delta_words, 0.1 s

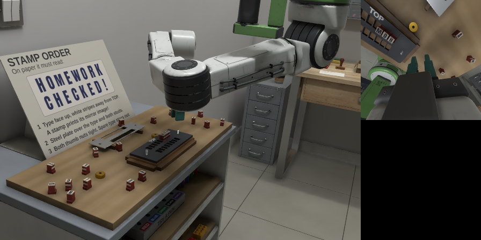R 19 404 1105, 0 100 -1, -43 1 90, 21. Base. Camera 487, 2 35 93, 100 -7 0

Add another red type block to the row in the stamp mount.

R right 29 away 51 cw 17 B500500500
